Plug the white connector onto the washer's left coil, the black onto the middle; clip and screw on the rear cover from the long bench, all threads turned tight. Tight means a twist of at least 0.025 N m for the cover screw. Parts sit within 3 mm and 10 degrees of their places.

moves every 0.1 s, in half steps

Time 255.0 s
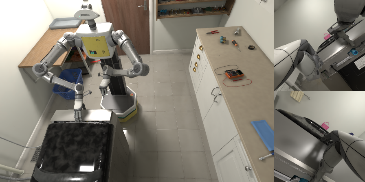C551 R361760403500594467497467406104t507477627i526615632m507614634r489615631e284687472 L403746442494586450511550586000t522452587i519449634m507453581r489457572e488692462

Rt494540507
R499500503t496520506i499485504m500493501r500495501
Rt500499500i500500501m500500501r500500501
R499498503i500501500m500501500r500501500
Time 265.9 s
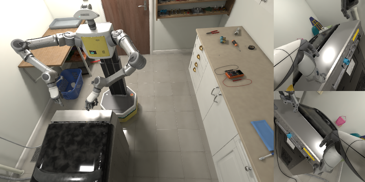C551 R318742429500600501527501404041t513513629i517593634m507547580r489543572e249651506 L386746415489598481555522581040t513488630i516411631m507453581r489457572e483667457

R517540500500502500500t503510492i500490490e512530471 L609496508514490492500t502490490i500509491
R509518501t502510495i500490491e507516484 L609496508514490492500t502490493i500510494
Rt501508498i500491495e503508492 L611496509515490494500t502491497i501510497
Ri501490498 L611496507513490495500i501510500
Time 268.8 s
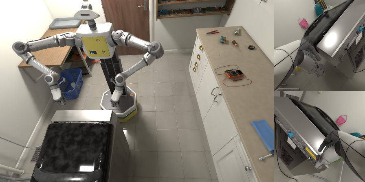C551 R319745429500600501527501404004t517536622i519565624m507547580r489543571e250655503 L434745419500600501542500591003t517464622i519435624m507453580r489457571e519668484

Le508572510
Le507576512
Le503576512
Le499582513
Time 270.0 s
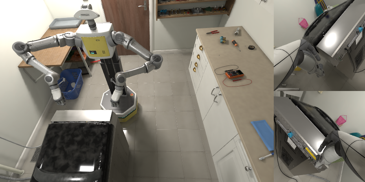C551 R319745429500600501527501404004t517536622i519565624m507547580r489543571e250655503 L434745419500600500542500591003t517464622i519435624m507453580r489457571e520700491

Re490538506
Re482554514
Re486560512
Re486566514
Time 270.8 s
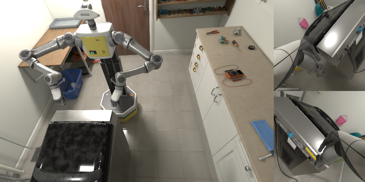C551 R319745429500600501527501404004t517536622i519565624m507547580r489543571e245678509 L434745419500600500542500591003t517464622i519435624m507453580r489457571e520701491

Re503578512
R501498502498500501500e507584512
Re513590512
Re515582511
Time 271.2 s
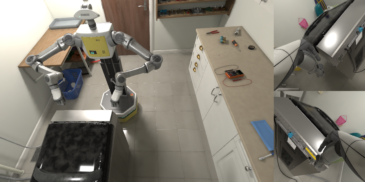C551 R319745429500600500527500404004t517536622i519565624m507547580r489543571e246695512 L434745418500600500542500591003t517464622i519435624m507453580r489457571e519701491

hold
hold
hold
hold
B500501501
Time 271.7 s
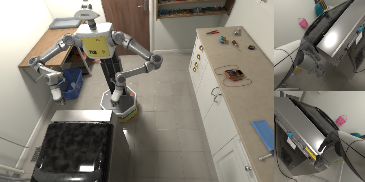C551 R319745429500600500527500404004t517536622i519565624m507547580r489543571e247701513 L434745419500600500542500591003t517464622i519435624m507453580r489457571e519701491

B502504505
B505508510
B508513516
B511518521
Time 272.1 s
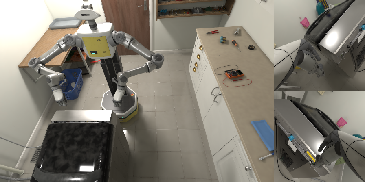C551 R326745425500600500529500404004t517536622i519565624m507547580r489543571e251701507 L440745418500600500540500592003t517464622i519435624m507453580r489457571e524701492

B514523527
B516528532
R503498503 B518532538
B520536543
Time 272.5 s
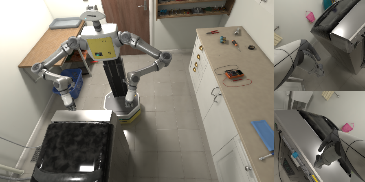C551 R351745412500600500538500408004t517536622i519565624m507547580r489543571e269701488 L466745416500600500531500595003t517464622i519435624m507453580r489457571e542701498

B522540548
B524545552
B527549556
B528551560
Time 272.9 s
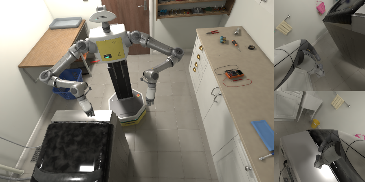C551 R393745397500600500552500414004t517536622i519565624m507547580r489543571e301701459 L506745418500600500516500599003t517464622i519435624m507453580r489457571e570701511

B529554564
B531558567
B532560569
B532562572
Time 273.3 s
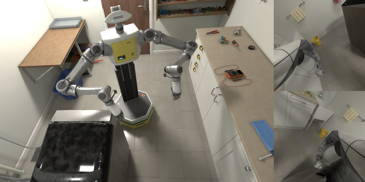C551 R451746387500600500567500426004t517536622i519565624m507547580r489543571e348701431 L558745430500600500497500600003t517464622i519435624m507453580r489457571e602701533

B533564575
B534566576
B535567577
B535568579
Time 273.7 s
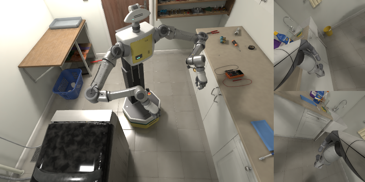C551 R518746390500600500582500443004t517536622i519565624m507547580r489543571e408701410 L612745455500600500475500597003t517464622i519435624m507453580r489457571e633701566

B535568579
B535568579
B535567578
B535567577
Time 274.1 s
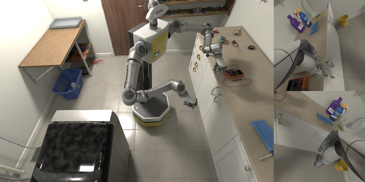C551 R585745409500600500593500463004t517536622i519565624m507547580r489543571e473701402 L662746494500600500453500588003t517464622i519435624m507453580r489457571e656701607

B534566576
B533564575
B533562573
B532560569
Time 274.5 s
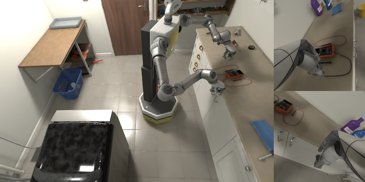C551 R643745441499600500599500485004t517536622i519565624m507547580r489543571e535701410 L699746541499600500435500576003t517464622i519435624m507453580r489457571e669701649

B530558567
B529555564
B528551560
B526548556
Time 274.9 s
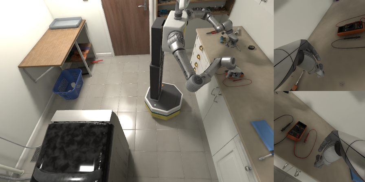C551 R686745478500600500600500503004t517536622i519565624m507547580r489543571e586701427 L723746587500600500422500562003t517464622i519435624m507453580r489457571e672701687

B524544552
B522540547
B521536543
B518532538
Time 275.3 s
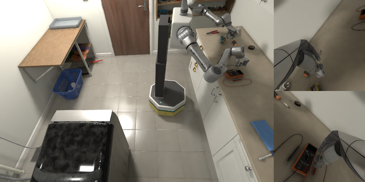C551 R713745511500600500598500518004t517536622i519565624m507547580r489543571e622701446 L734746624500600499414500550003t517464622i519435624m507453580r489457571e670701715

B516527533
B513523527
B510518521
B508514516
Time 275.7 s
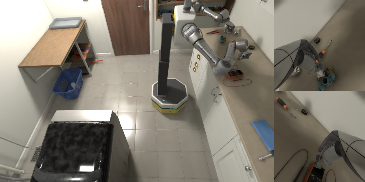C551 R727745531500600499597500526004t517536622i519565624m507547580r489543571e641701459 L738746646500600499410500543003t517464622i519435624m507453580r489457571e667701732

B505508510
hold
hold
hold
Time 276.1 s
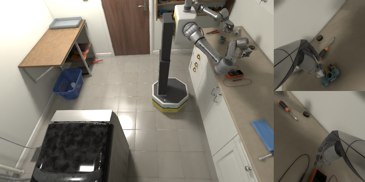C551 R730745536500600500596500528004t517536622i519565624m507547580r489543571e645701462 L739746650500600499409500541003t517464622i519435624m507453580r489457571e666701735

hold
hold
hold
hold
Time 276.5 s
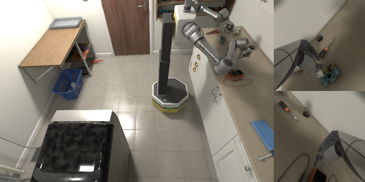C551 R730745536500600500596500528004t517536622i519565624m507547580r489543571e645701462 L739746650500600500409500541003t517464622i519435624m507453580r489457571e666701735

hold
hold
B500500496
B502499482
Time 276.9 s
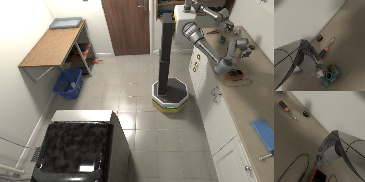C551 R729745535500600500596500527004t517536622i519565624m507547580r489543571e645701462 L739745649500600500409500542003t517464622i519435624m507453580r489457571e666701735

B504498465
B506498454
B506498455
B504499468
